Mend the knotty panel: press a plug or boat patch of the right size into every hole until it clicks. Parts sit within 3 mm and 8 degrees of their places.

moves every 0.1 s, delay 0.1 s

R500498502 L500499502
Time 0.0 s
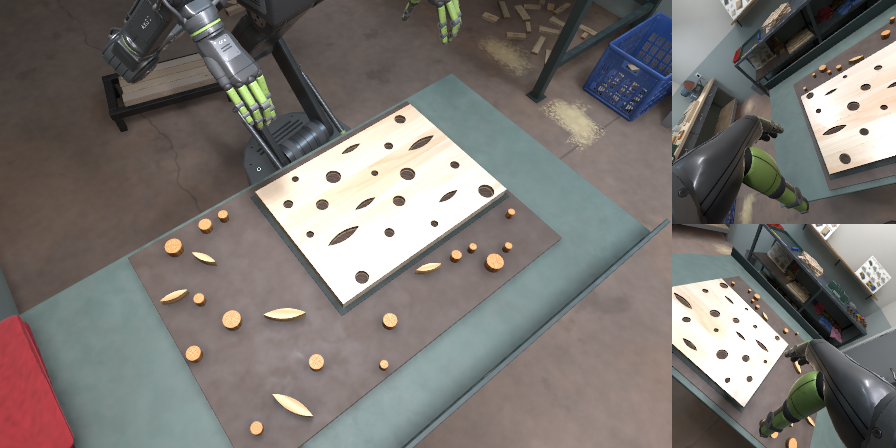C559 R458655413499600500573501432096t515488623i521606624m504606625r487607622l472604602e392659451 L552666481499600501427499569096t515512623i521394624m504394625r487393622l472396602e579633560

hold
Li501500500r500511501l500502501
R500499501 Li502500500m501500500r500542494l502524507
Li502500500m502500500r502563467l506554496
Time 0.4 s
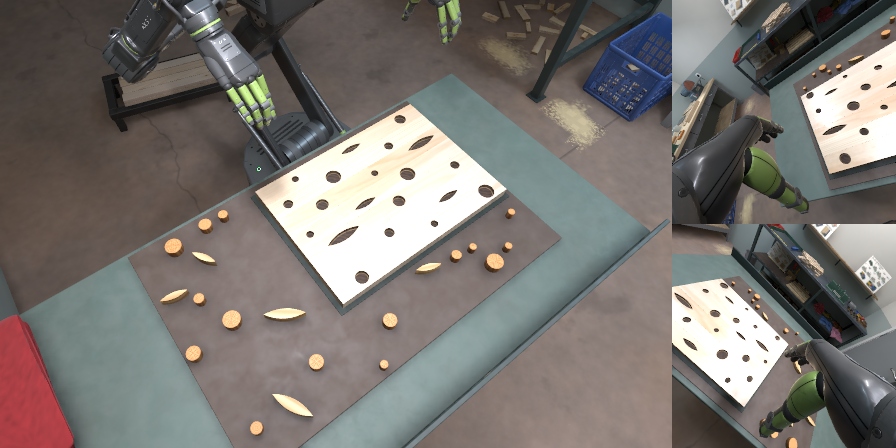C559 R458655413499600500573501432096t515488623i521606624m504606625r487607622l472604602e392659451 L552666481499600501427499569096t515512623i522395624m504394625r487412622l472404606e579633560

Lr503549448l507560468
Ll504536455
Ll501509466
Lr500500496l500499488
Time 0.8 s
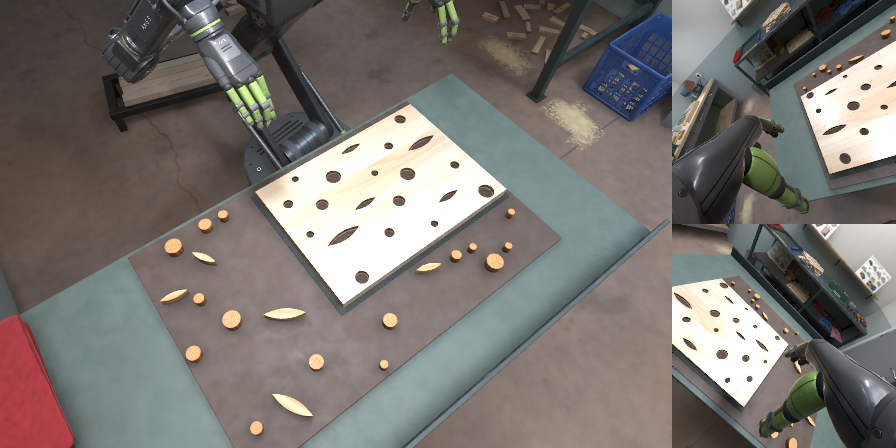C559 R458655413499600500573501432096t515488623i521606624m504606625r487607622l472604602e392659451 L552666481499600501427499569096t515512623i523394624m506394625r490461571l478462565e579633560

Lr500499495l501500495
Ll501499497
Ri501500500r500489501l500498501 Ll500499497
Ri502500500m501500500r500458494l502476507
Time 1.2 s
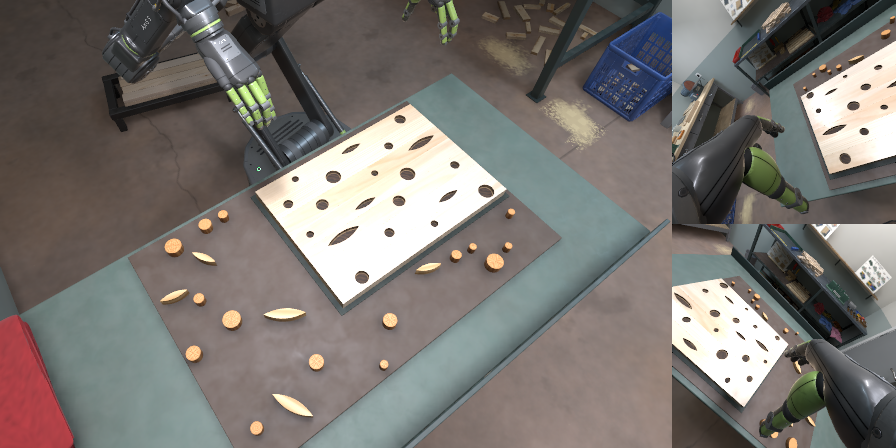C559 R458655413499600500573501432096t515488623i521606624m504606625r487604622l472604603e392659451 L553666481499600501427499569096t515512623i523394624m506394625r490460566l479461560e579633560

Rm502500500r502437467l506446496
Rm502500500r503452448l507440467
Ri501500500l505464455
Rl501491467
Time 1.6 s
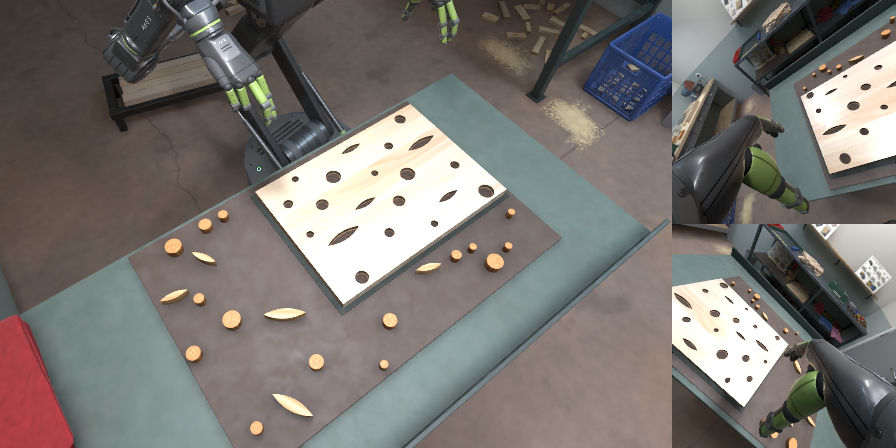C559 R458655413499600500573501432096t515488623i523605624m506606625r490540572l479537569e392659451 L552666481499600501427499569096t515512623i523394624m506394625r490460566l478461560e579633560

Rl500501486
Rr500500498l500501496
Rr500500496l500501497 B503499499
B509496496
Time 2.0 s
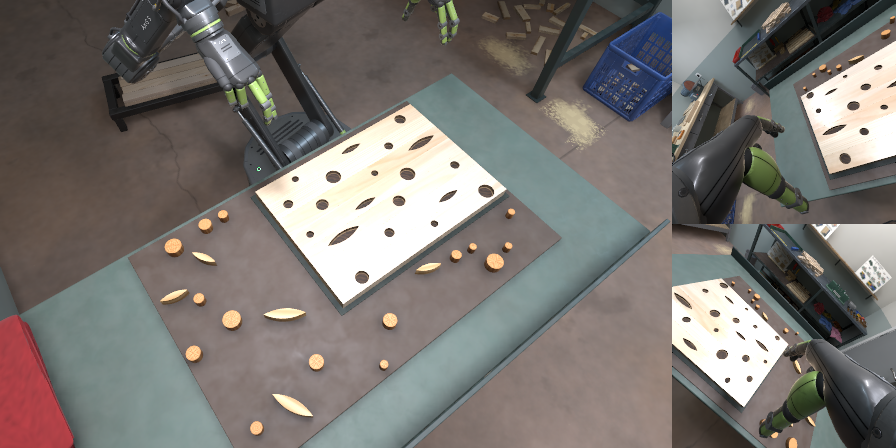C559 R458655413499600500573501432096t515488623i524605624m506606625r490540568l478539560e392659451 L552666481499600501427499569096t515512623i523394624m506394625r490460566l478461560e580633560

B518491493
B528487490
B536484487
B543481484
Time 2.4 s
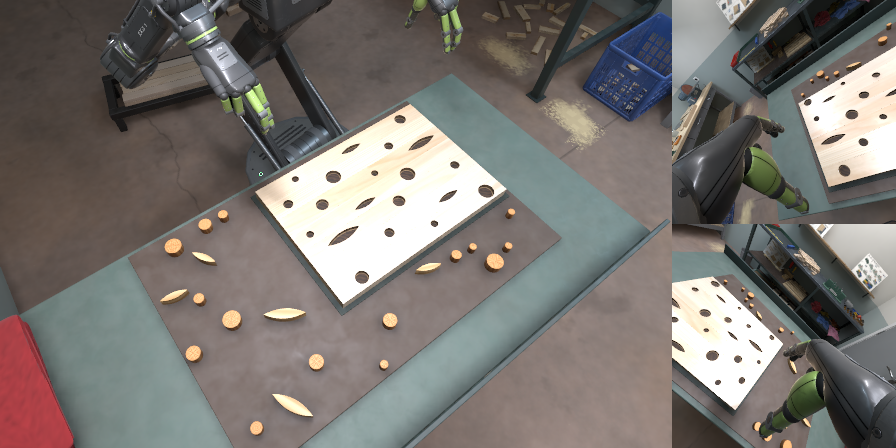C559 R458655400499600500570501429096t515488623i524605624m506606625r490540567l478539560e393660442 L555666464499600501430499571096t515512623i523394624m506394625r490460566l478461560e584633544

B548478482
B552475480
B554474479
B556474479
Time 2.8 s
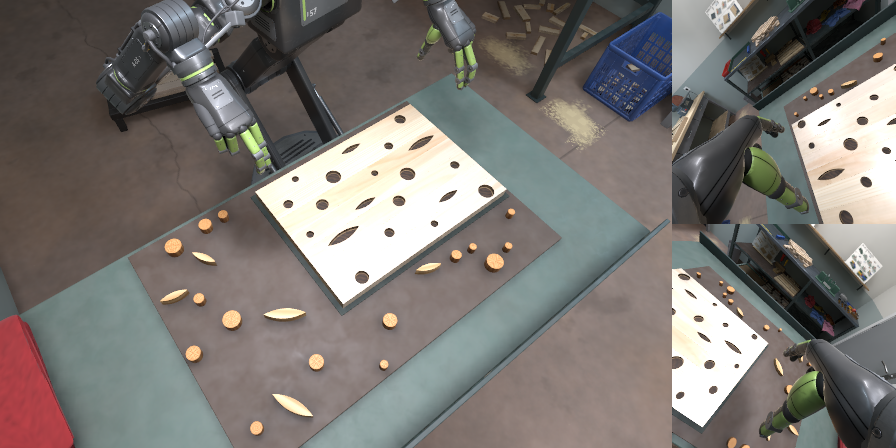C559 R457655379499600500567501425096t515488623i524605624m506606625r490540567l478539560e395660423 L558666438499600501434499575096t515512623i523394624m506394625r490460566l478461560e591633514

B556475479
B554475480
B549477482
B545479483
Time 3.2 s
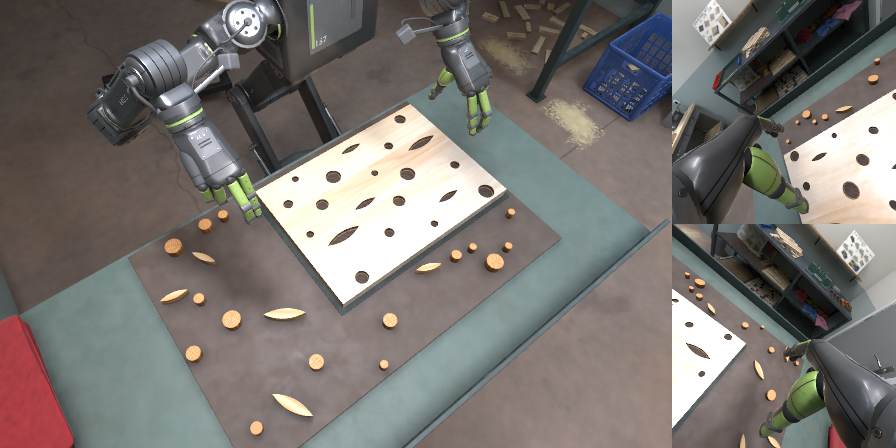C559 R456655355499600501562501421096t515488623i524605624m506606625r490540567l478539560e396659403 L560666408499600501438499579096t515512623i523394624m506394625r490460566l478461560e598633482

B538483485
B530486488
B522490492
B513494495
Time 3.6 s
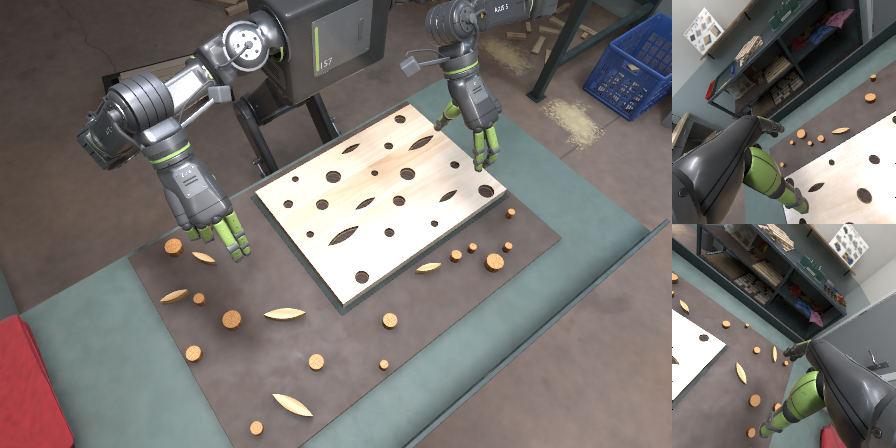C559 R453655341499600501559501419096t515488623i524605624m506606625r490540567l478539560e395659392 L559666390499600501441499581096t515512623i523394624m506394625r490460566l478461560e601633463

hold
hold
hold
hold
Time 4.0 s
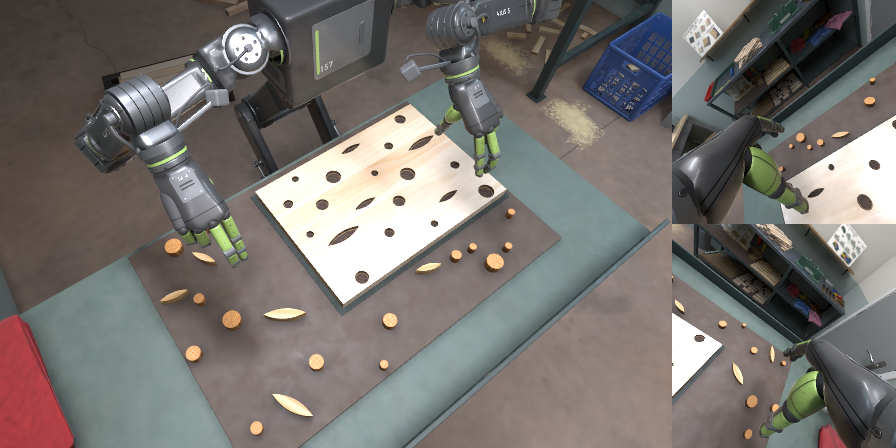C559 R453655342499600500559500419096t515488623i524605624m506606625r490540567l478539560e395659391 L559665390499600501442499581096t515512623i523394624m506394625r490460566l478461560e601633462

hold
hold
hold
hold
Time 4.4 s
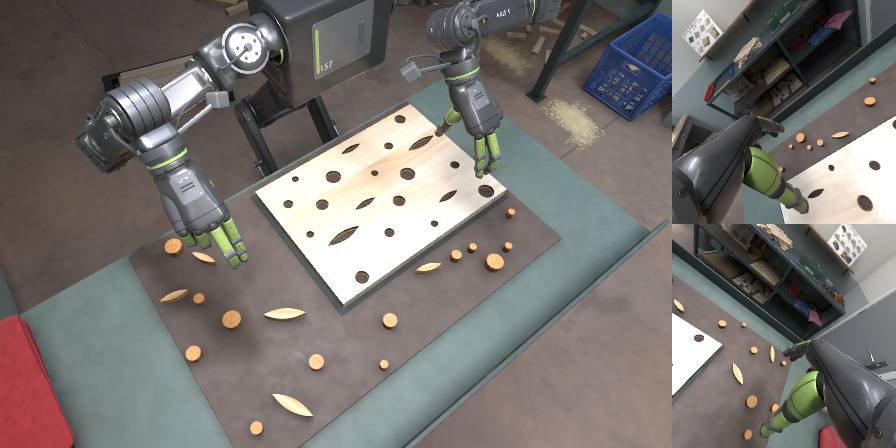C559 R453655340499600501559501419096t515488623i524605624m506606625r490540567l478539560e396659391 L559666389499600501442499581096t515512623i523394624m506394625r490460566l478461560e600633462

hold
hold
R502513493500502500500t500508501i500489501m500492500 L508515498500502500500t500492501i500511501m500508500
R503528483500505500500t500512501i500485501m500488500 L516531494500504500500t500488501i500515501m500512500
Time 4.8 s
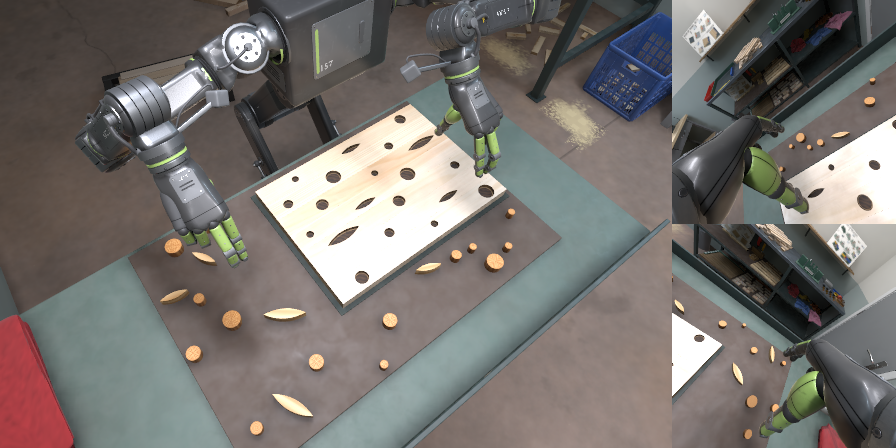C559 R453657340500600500558501418096t515490624i524602625m506604625r490540567l478539560e395660391 L560668389499600501443499582096t515510624i523398625m506396625r490460566l478461560e601635462

R505534472499506500500t500514501i500487500m500488500 L526537489499505500500t500486501i501513500m500512500
R506533465499507500500t500512500i500489500m500488500 L532536487499506499500t500488500i501511500m500512500
R506532463499508500500t500512500i500488500m500488500 L535536487499506499500t500487500i500512500m500512500
R506531463498508500500t500513500i500488500m500488500 L534535487498506500500t500487500i500512500m500512500e510521512
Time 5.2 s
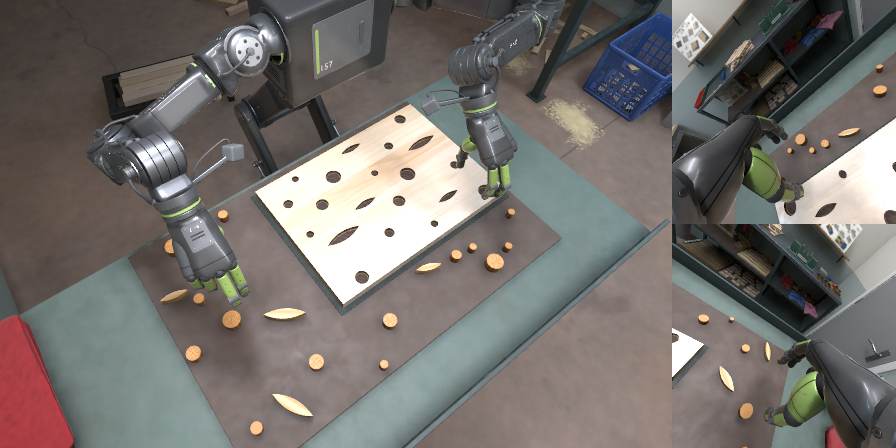C559 R455673325500600500549500413063t515507624i524583626m506587625r490540567l478539560e399668389 L573685383500600500450500587063t515493624i524416625m506413625r490460566l478461560e607646466

R506532463498507500500t500512500i500488500m500488500 L534535486498506500500t500488500i500512500m500512500e507519509
R506532462499507500500t500510500i500495500m500488500 L535535486499506499500t500490500i500512500m500512500
R507533461499508500500t500508500i500495500m500495500 L535536486499507499500t500491500i500505500m500512500
R507532462498508500500t500502500m500495500 L534535486498507499500t500492500i500505500m500505500
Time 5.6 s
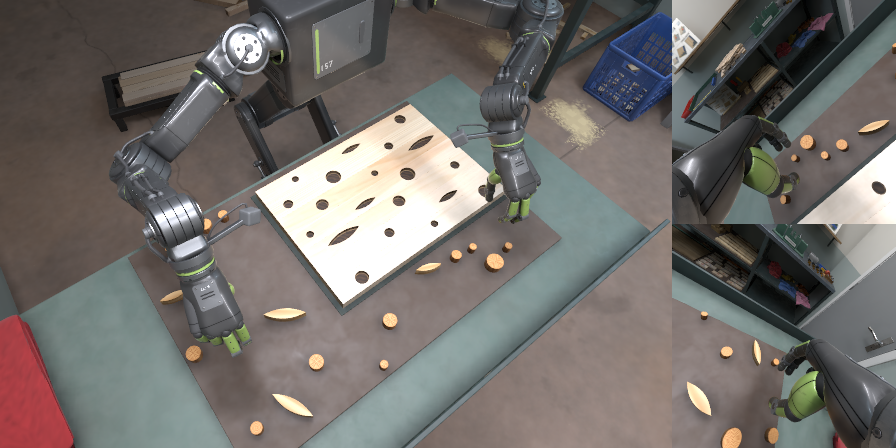C559 R458688307500600500538500408037t515521624i524573625m506573625r490540567l478539560e409675383 L588702376501600500459501591034t515479625i524430625m506429625r490460566l478461560e609655470

R506531463498507500500t500499500i500499500m500499500 L529534489498506500500t500497500m500504500
R506531463498507500500t501507498i500496499m500494498r500501499l501500499 L523532492498506500500t500501500i500501500m500501500
R507532462498508500500t500502500i500499500m500499500l501500500 L517523494498506499500t500494499i499504499m500505499r500500499l500500499
R507532462498508500500t500507499i500496499m500496499r500500499l500500499 L511512496499506499500t500499500i500501500m500501500r499500500l501500500
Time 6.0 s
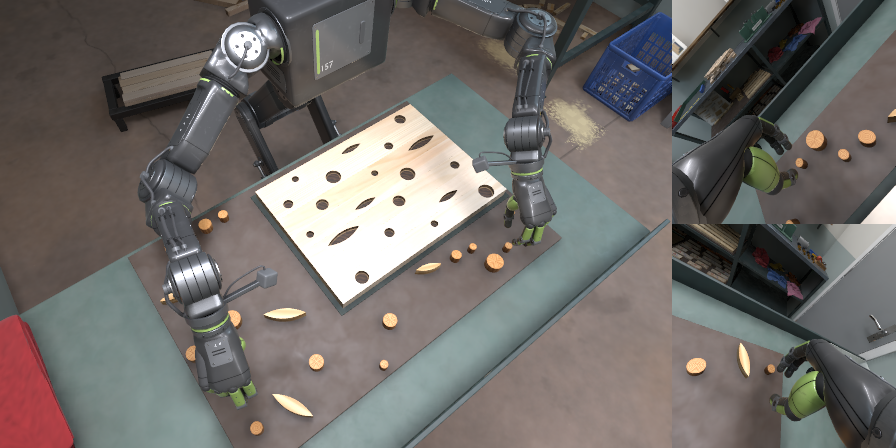C559 R461705287501600499526499403030t515524624i524569625m506569625r490541566l479539559e422680378 L599716371501600497469503595024t515473624i523434625m506434625r490460565l478461559e609663471

R505531468498507500500t499498501i500501501m500501501r500500501l500500501 L505507499499504500500t500493499i500503499m500503499r500500499l501500499
R504529476498507501500 L502507501499503500500t500501500i500498500m500499500r500500501l500500501
R503519484498508501500
R502509490498508500500t500499500i500501500m500501500 L500500501
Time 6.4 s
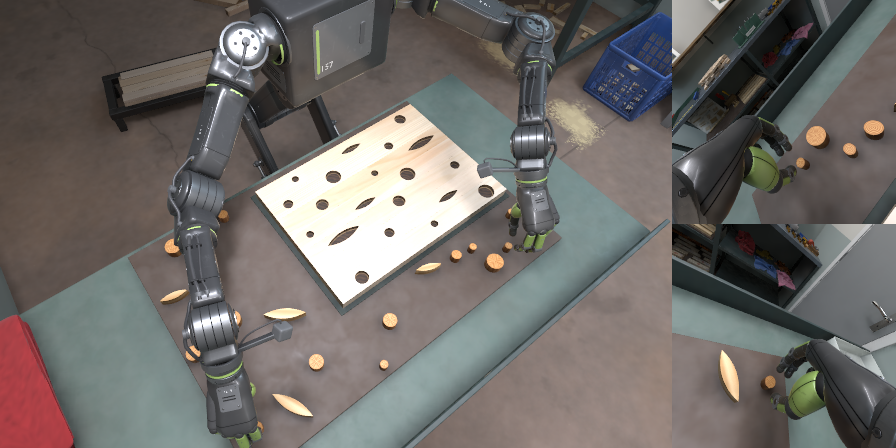C559 R462716277501600498515498401032t515523625i524570626m506570625r490540567l479539560e434681374 L600719370501600497473503596025t515473624i523433625m506433625r490460566l478461560e609665471

R501505495498506500500r500500499
R501506499499503500500
R500503500499502500500
R500500501
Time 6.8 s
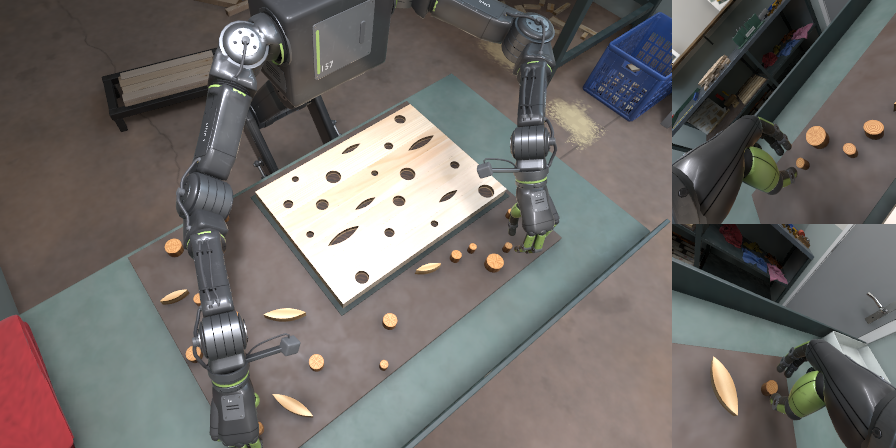C559 R462719276501600497510497401032t515523624i524571626m506570625r490540566l479539560e436681374 L600719370501600497473503596025t515473624i523433625m506433625r490460566l478461560e609665471

hold
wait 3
R500497502 L500498502
R500496503 L500498503
hold
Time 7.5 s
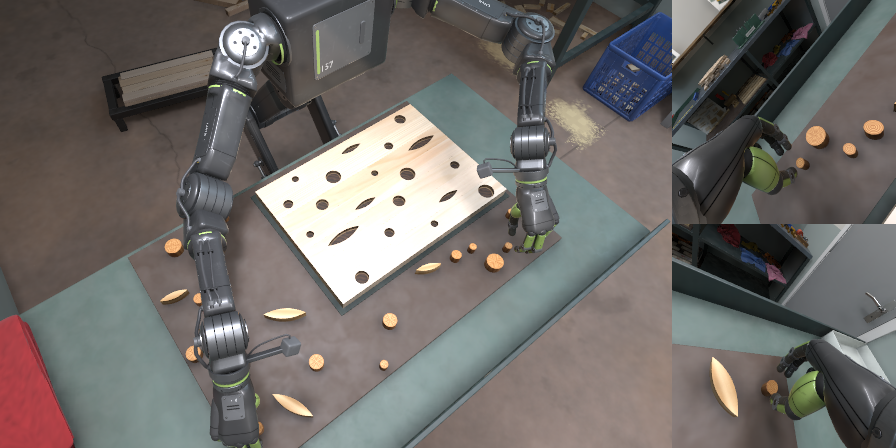C559 R462719276500600497510497401032t515523624i524571626m506570625r490540566l479539560e436681374 L600719370501600497473503596025t515473624i523433625m506433625r490460566l478461560e609664471

hold
hold
R501502503 L497503502e499499498
R502504504 L494507502500500501500
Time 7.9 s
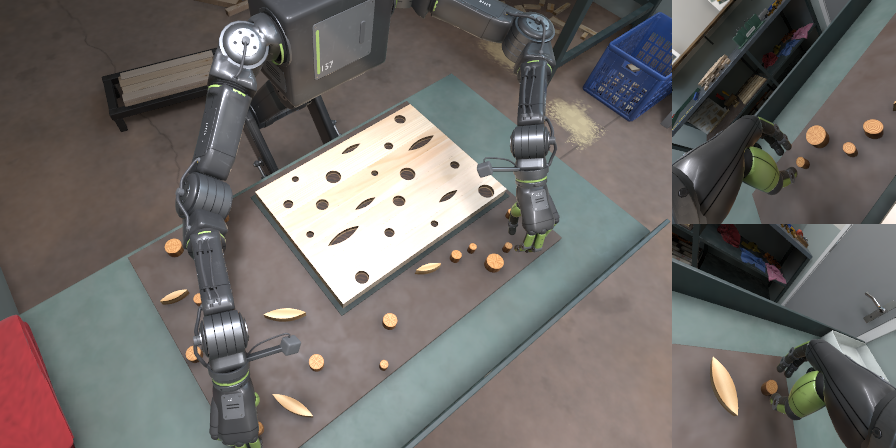C559 R463720277500600497510497401032t515523624i524571626m506570625r490540566l479539560e436682374 L599720371501600497473503596025t515473624i523433625m506433625r490460566l478461560e609664471

R502505504 L494509502
R501506503 L497510502501500501500
R501507503 L499509501
R500508502t500501500i500498500 L500509501t500497500i500503500m500502500
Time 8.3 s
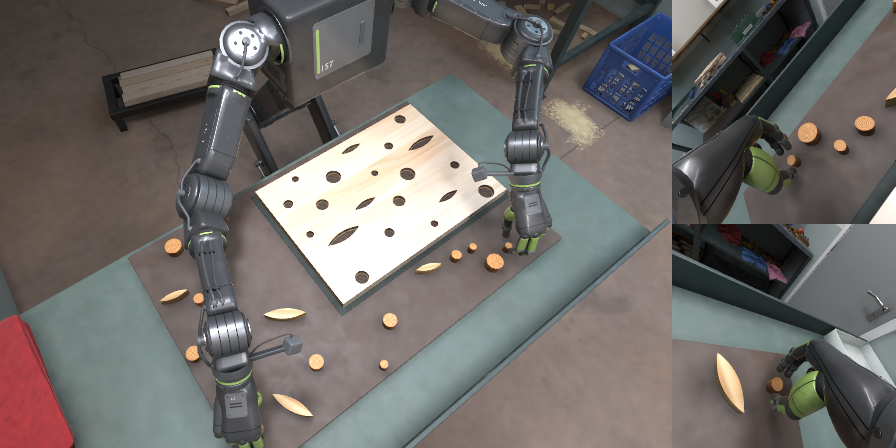C559 R463723277500600497510497401032t515523624i524571626m506570625r490540566l479539560e435683375 L598724371500600498473502596025t515473624i523433625m506433625r490460566l478461560e609666471

R500506501t501508499i500495499m500497499l500500499 L500507501t501491498i500503499m500504499r500500499l501500499
R500503502t500505500i500494500m500495500 L500504501t500496500i500503500m500504500
R500501502t500504500i500494500 L500502502t500498501i500503501m500504501
R500500502t500503500m500496500 L500501502t499500501m500503501
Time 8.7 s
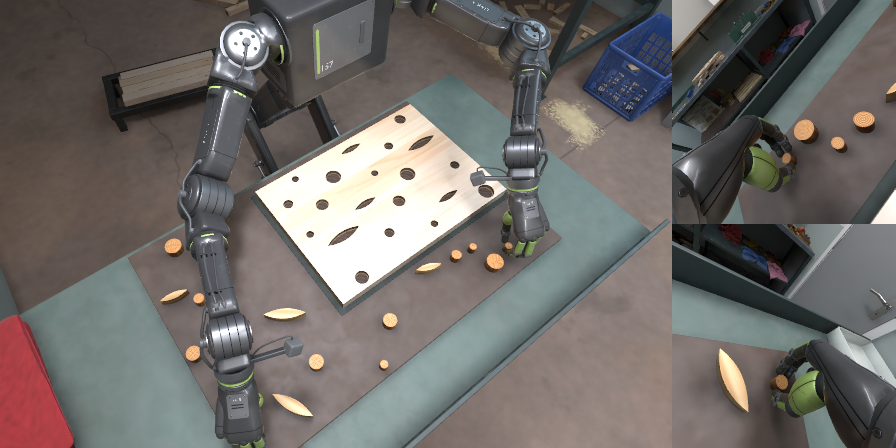C559 R463725277500600497510497401021t515529624i524565626m506566625r490540566l479539559e436684375 L598727371500600498473502596016t515468624i523436625m506438625r490460566l479461559e608668471

Rt500505499i500497499 Lt500497500i500504500m500503500r500500501
R501497502t502518495i499491497m500492497r500500498l500500498 L500497501t501489497i499506498m500506498r500500499
R500493501t502521492i498489496m500490496r500500497 L500493501t500498500i500502500m500501500r500500501
R500487502500499500500t502518494r500500497l501500497 L500487502t500494498i500504499m500503499r500500499
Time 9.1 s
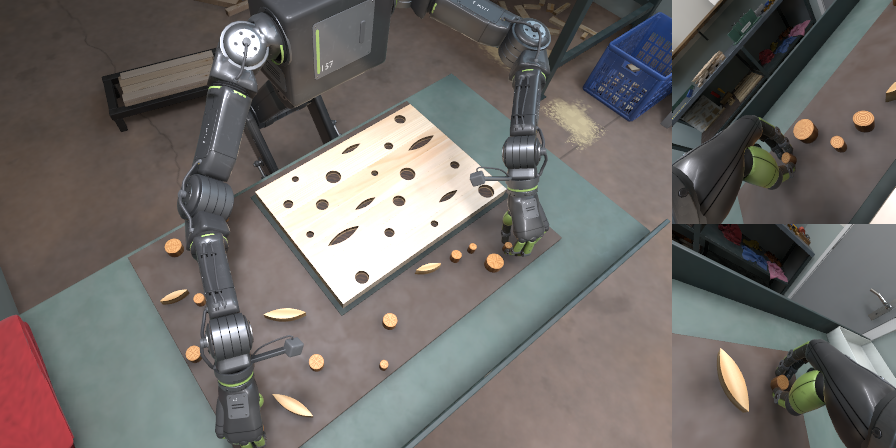C559 R463724277500600497510497401015t515533623i524562625m506564625r490540564l479539558e436684375 L598726371500600498473502596011t515466624i523439625m506441625r490460566l479461559e608667471

R501479503500497500500r500500497 L499480503499501500500t501485495i499508497m500507497r500500497l500500497
R503473506500495499500t501515495i498490497r500500497l501501498 L495474504499503500500t502483494i499509497m500508496
R508473514500493500500t501514496i499491498m499493498r500500497l500500498 L487475510500504500500t502487496i499507498m500507497r500500497e505486505
R514478523500492500500t501512496i499492498r500500497l500500498 L478478517500504500500r500500497l501499498
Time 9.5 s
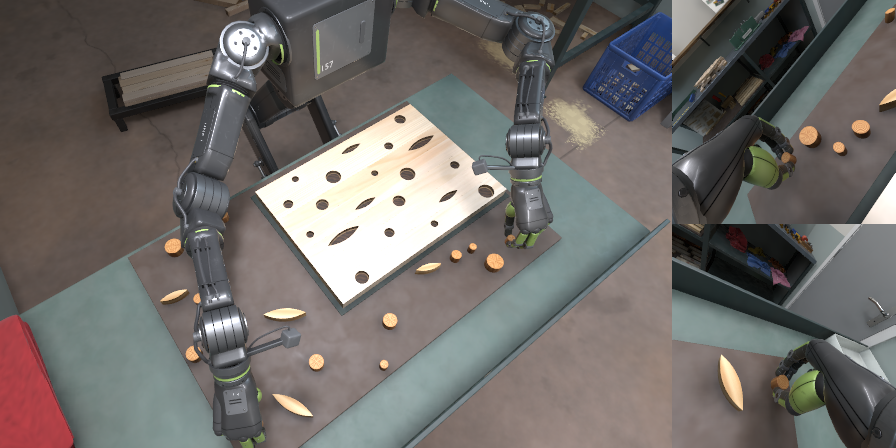C559 R465715280501600497517497402015t515533624i524562625m506563625r491540560l479540555e433682375 L595716373500600497476503597008t515465624i524441625m506442625r490460562l479461556e610663473

R521486534500491500500i499493498m500494498l500500498 L467486524500504500500t501489497m500506498l501499498
R526492543500491500500t501511497r499501498l500501498 L460492529500504500500t501490497i498506498m500505498r500500497l500499498
R528496546501492500500i499494498m500495498l500501498 L457497531501505500500t500492497i499505498m500504498l500500498
R529498546501492499500t501510497i499495498r500501498e486508510 L456498531501505500500t500494498i499503499m500503499r500499497l500500498e502499505
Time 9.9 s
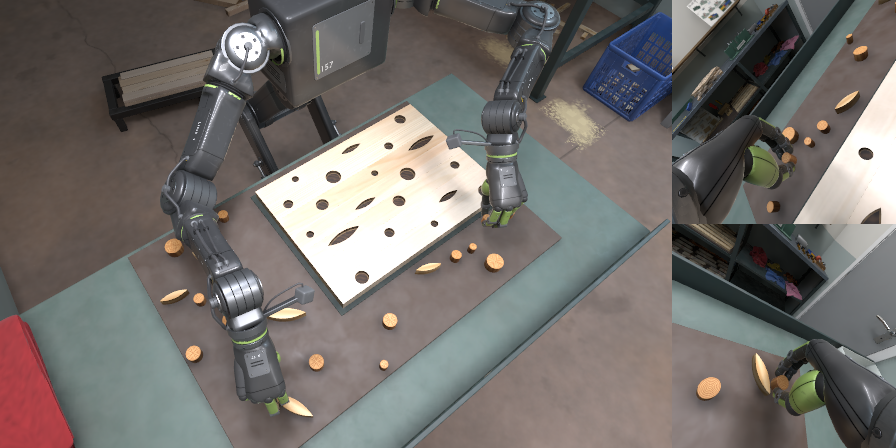C559 R475711297501600496530496405015t515532624i524561625m506563625r490541558l479541552e425687380 L579712385500600497483503599009t515465624i524441625m506442625r490460559l479459554e613662478

R529499545501491499500t501509498m500496499r500501499l500501499 L456499530501504500500t500495499m500502499r500499499l500499498e502499503
R529499546501491500500t501508498i499496499r500501499l500501499 L455499531500505501500r499498499e499501499
R529499546501491500500r500501499 L456500531500505501500t501493498e498504497
R529499546501491500500r500501499 L456500531501504500500t501494498e497503492
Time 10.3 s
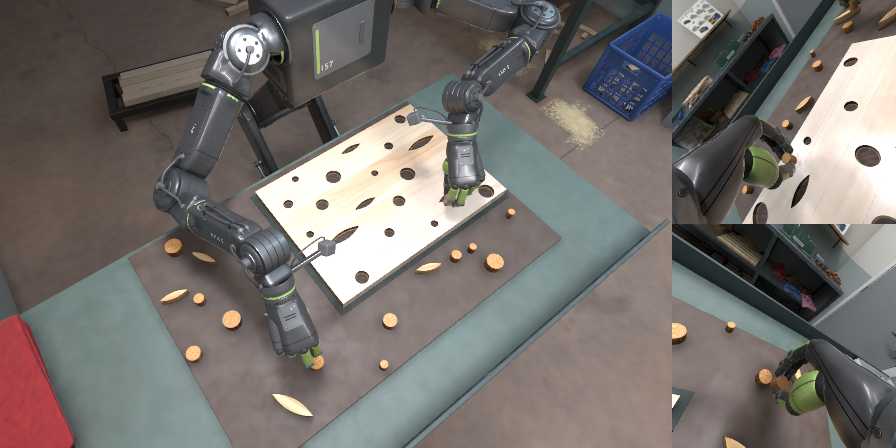C559 R490711318501600497544496410016t515532624i524562625m506563625r490542556l478542551e421690383 L557712400500600497491503600010t515466624i524440625m507441625r490458557l478459552e613662478

R529499546501491500500t501507498i499496499m500497498 L455500531501505500500t501495498r500499500e494503487
R529499545501491499500t501506498i499497499 L456499531500505500500l500501501e491505484
R530499546501491499500t501505499r500501500 L456500531500504500500t501493498e489506480
R529499546501492500500t501507498i499496499l500500501 L457501530501504500500t501490497i499505498m499504498e487505476
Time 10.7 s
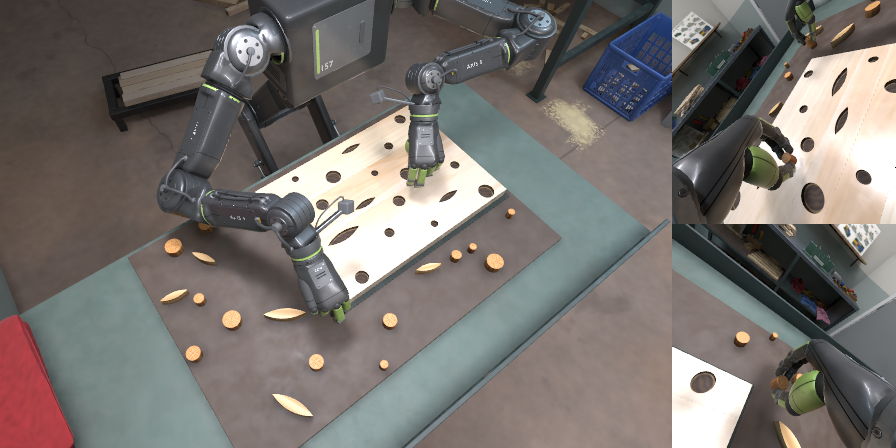C559 R503711338502600497555497417016t515531624i524562625m506563624r490543556l478542551e422694385 L537712413500600497497503600010t515466624i524440625m506441625r490458558l478459553e609664471

R529499546500492500500t501512496i499494498m500495498 L463501526501505500500t501488497i499506498m499505498r500499499l500499499
R528498545500491500500t502513496 L471501521500505500500
R528499545501491500500t501513496i499493498m500494498l501500500 L480504515500504500500t501488496i499507498m500506498
R529500545501491500500t501514496i499492498m500493498 L488507510501504500500t501489496m500505498r500500499
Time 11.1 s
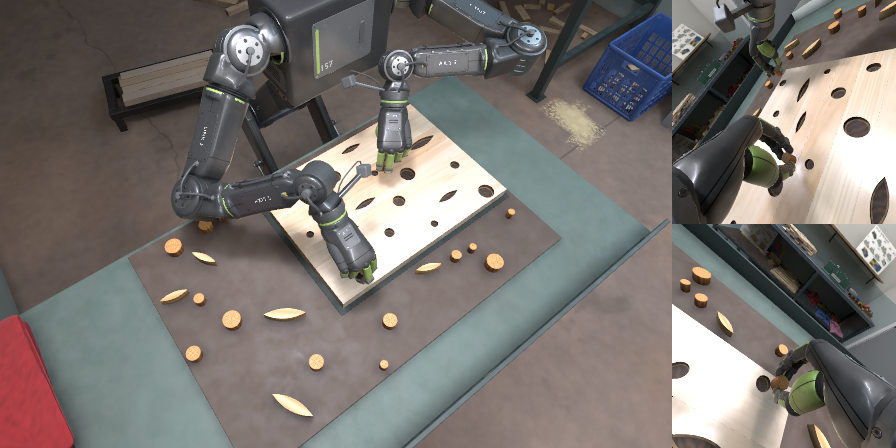C559 R514711355502600498564497424015t515532624i524562625m506563624r490543556l478542552e430699385 L526713421500600497503503600009t515465624i524440625m506442625r490457557l478458552e603667463

R529500546500491500500t502515496l500500499 L493509506501504501500t501491497i499506498m500504498
R528499545500491500500t502514496 L497509503500503501500t501493498i499504499
R524499539501491500500t501512497i499493498m500494498 L500505501m500503499l501500499
R519500531501491500500t501509497i499495498m500496498 L500501501t500494498
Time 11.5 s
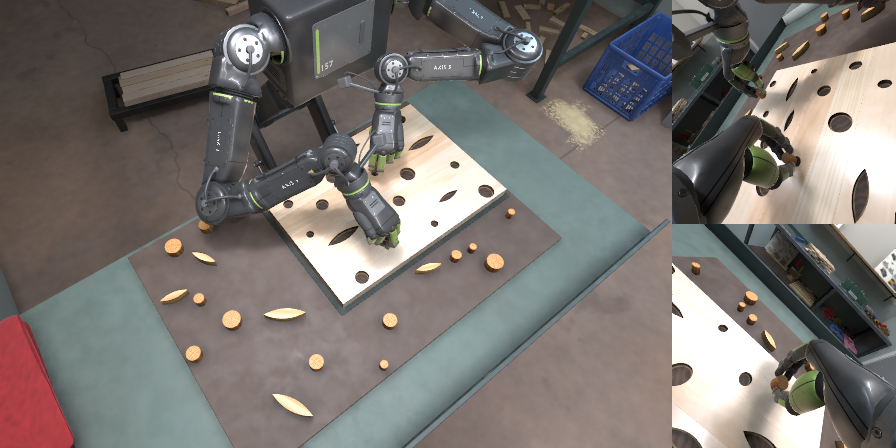C559 R526711374502600498574497433015t515532624i524561625m506563625r490543556l478542551e441703385 L525717422499600498507502600009t516465624i524440625m506442625r490457556l478458551e603670463

R513503522500491500500t501507498i499496499m500497499
R507507514500492500500t501505499i499498499m500498499l501500501 Lm500503499
R504510508500494500500r499499501 Lt500495499m500502499r500500501l500500501
R501510504500496500500i499497499
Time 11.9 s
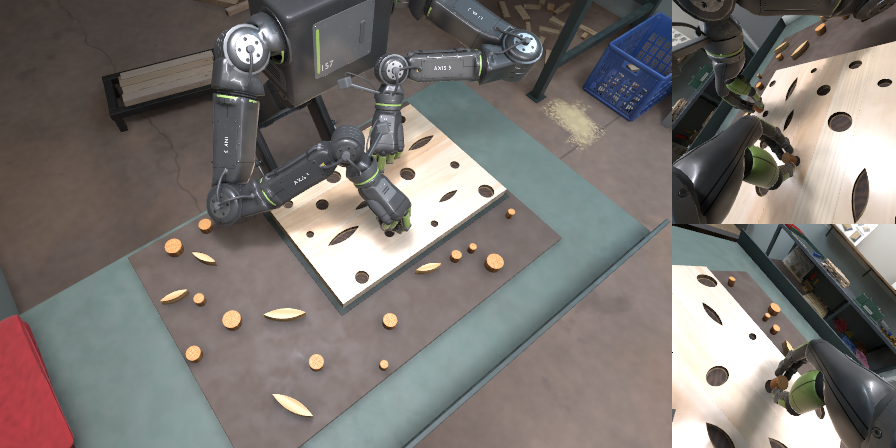C559 R530715380502600499582497443016t516531624i524562625m506563625r490543557l478542551e444705387 L524717422499600498507502600010t515466624i524441625m506442625r490457557l478458551e603670463

R500505501t500506498m500497499 Lt501494499
R500501501t500507498i499496499 Li499503499
Lt501495498l501501501
Rt501509497i499495498m499495498r500501499 Lt500496499i499502500m500501500r500501501
